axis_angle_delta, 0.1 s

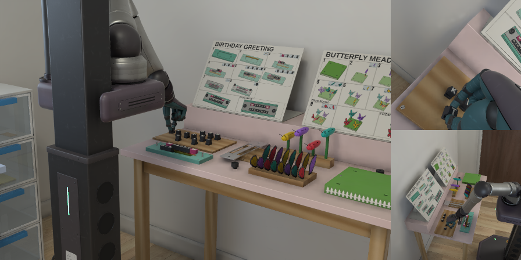R 503 175 56, 1 0 -100, 99 11 1, 1, tips 15 35 124, 16 59 125, 7 44 65, -10 41 58, -22 41 52. Base. Camera -1005 -1055 589, 77 57 -27, 60 -80 2

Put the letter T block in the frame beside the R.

position: -3.0 -2.6 0.6; rotation: -0.02 -0.69 -0.72 2.1; gripper: 0.0; thumb: 0.1 1.1 -0.4; index: 0.2 -1.1 -0.4; middle: 0.0 0.1 -0.2; ring: 0.0 0.0 0.0; little: 0.0 0.1 -0.1
base: 0.0 0.0 0.0
